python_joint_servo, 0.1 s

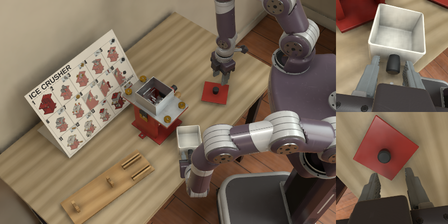R joints 33 35 33 121 -1 -10 -61, 262 -320 83, 0 0 -100, 48 -88 -1, 44. L joints -1 72 21 85 -91 -54 4, 415 2 32, 0 -81 -58, -100 -1 2, 42. Torso joints 821. Base. Camera 546 708 1364, -4 -56 -83, -100 7 0
right.servo_j([0.577, 0.619, 0.576, 2.120, -0.012, -0.170, -1.070])
right.gripper.move(0.044)
left.servo_j([-0.012, 1.252, 0.368, 1.478, -1.592, -0.951, 0.079])
left.gripper.move(0.042)
torso.move(0.821)
base.move(0.000, 0.000, 0.000)

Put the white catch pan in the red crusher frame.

right.servo_j([0.577, 0.619, 0.576, 2.120, -0.011, -0.170, -1.071])
left.servo_j([-0.014, 1.251, 0.368, 1.479, -1.591, -0.950, 0.080])
left.gripper.move(0.002)
